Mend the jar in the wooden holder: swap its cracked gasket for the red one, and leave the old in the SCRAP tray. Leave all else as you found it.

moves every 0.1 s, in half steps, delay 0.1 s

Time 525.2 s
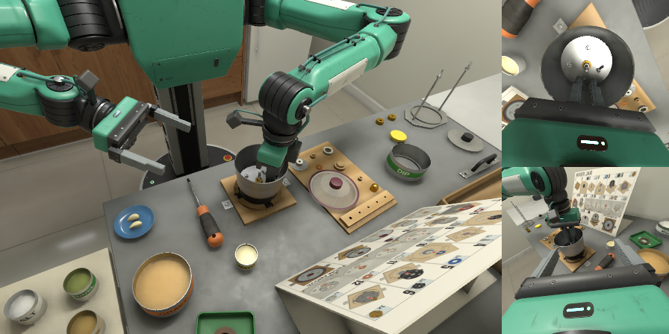C547 R469592342594526478477500403110e327554361 L516622349500600500529500596015e579564418

L504516501e502504501
L504514501500496500500
hold
hold
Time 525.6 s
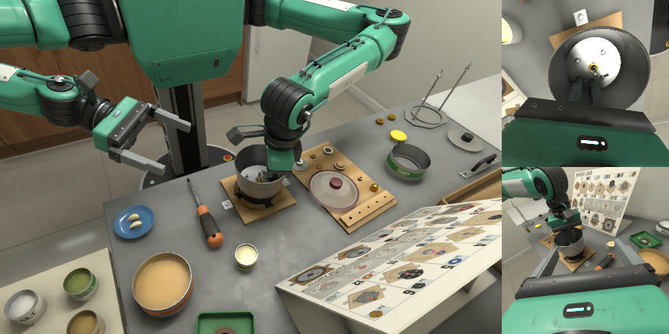C547 R469592342594526478477500403110e327554361 L516625349500600500499500600015e579565418

hold
L500498503500500500485
hold
hold
hold
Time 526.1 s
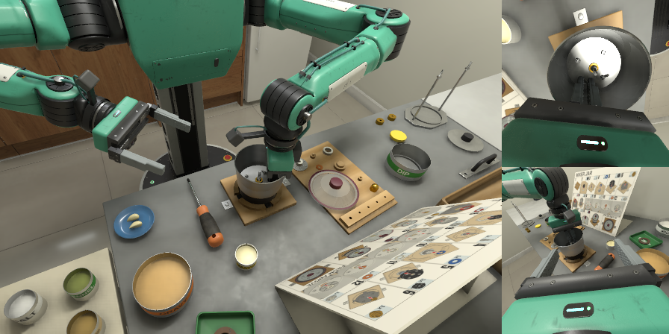C547 R469592342594526478477500403110e327554361 L516625349500600500499500600008e579565418

L500498503500526500500
L500498503500570500500
L500498503500602500500
L500498503500612500500e500502500
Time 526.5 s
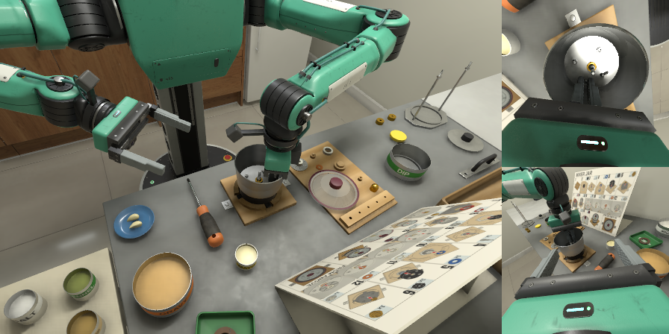C547 R469592342594526478477500403110e327554361 L516625349500600500522500598008e579566418

L500498503500614500500
L500498503500614500500
L500498503500614500500e502506501
L502498504500616500500
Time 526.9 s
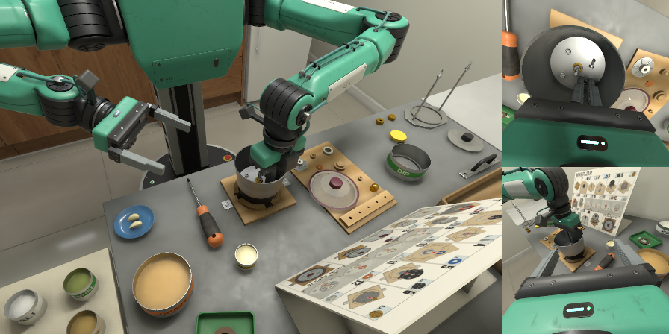C547 R469592342594526478477500403110e327554361 L516625349500600500586500550008e579567418

L502498504500616500500
L502498504502614501500e500502500
L502498504502614501500
L500498503500614500500
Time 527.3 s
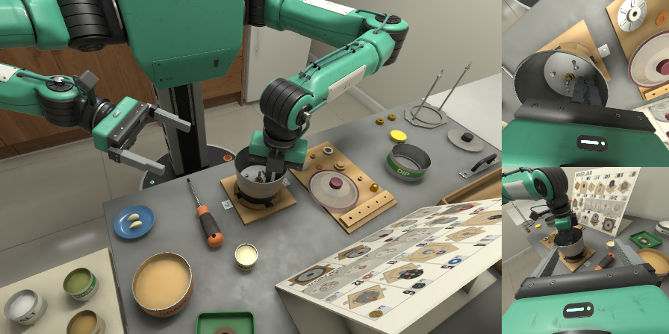C547 R469592342594526478477500403110e327554361 L516625349500600500595500469008e579568418

L500498503500614500500
L502498504500616500500e498500499
L502498504500614500500
L503498503500614500500
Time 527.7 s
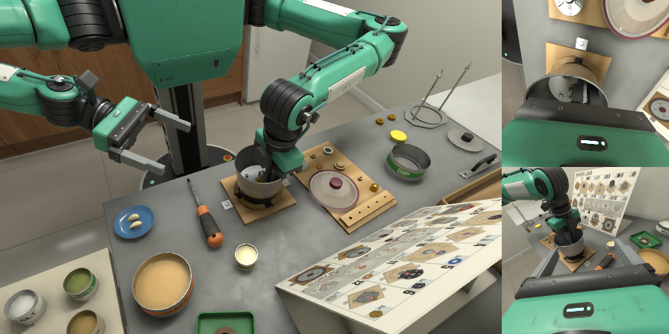C547 R469592342594526478477500403110e327554361 L516625349500600500550500413008e579568418

L503498503500614500500e498502499
L503498503500614500500
L502496501500590500510
L502496501500546500507
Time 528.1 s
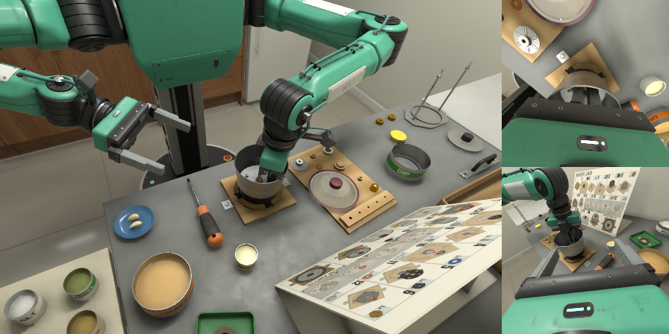C547 R469592342594526478477500403110e327554361 L516625349500600500459500409008e579569418

L500498503
hold
L499494504
L497482503
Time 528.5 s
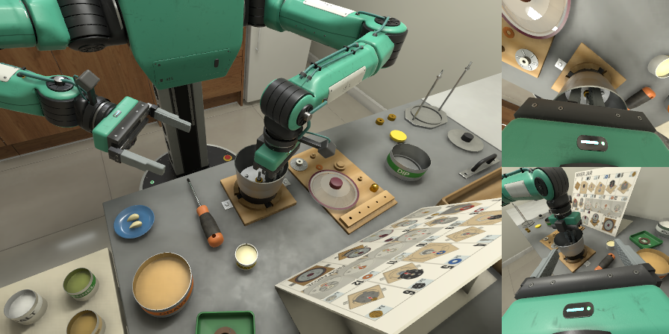C547 R469592342594526478477500403110e327554361 L516625349500600500442500419015e579569418

L497478503500474500500
L497486503500430500500e497490497
L500496503500398500500e498492499
L500500503500388500500
